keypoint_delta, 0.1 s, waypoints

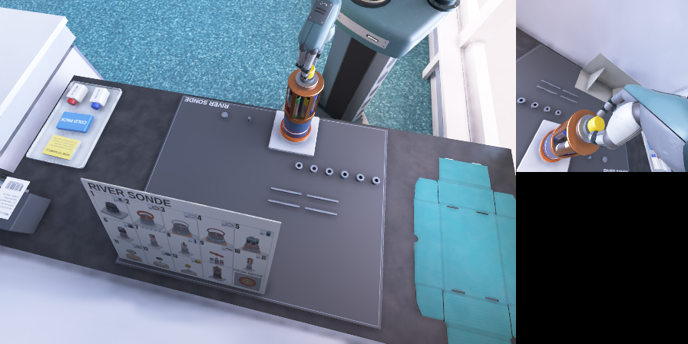R 107 429 418, 0 100 0, -56 0 -83, 18, tips 13 24 124, 18 69 125, 6 45 66. Base. Camera 732, -2 93 36, 100 2 0

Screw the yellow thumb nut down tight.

R500500500496500493504500507t485507500i514493500m500500502 B500500499
